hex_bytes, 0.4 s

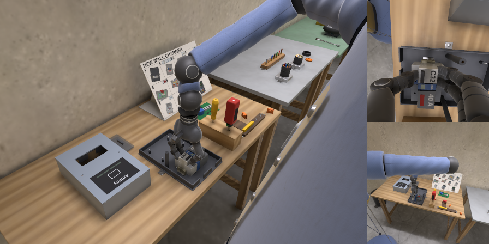R 25 717 729, -2 100 1, -77 -2 64, 37, tips 0 -30 175, 15 30 177, -15 29 177. Base. Camera 790, 1 60 80, 100 -2 0

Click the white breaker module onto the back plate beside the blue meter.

8018057B0800800800DA2800800800800800800800800800800800800
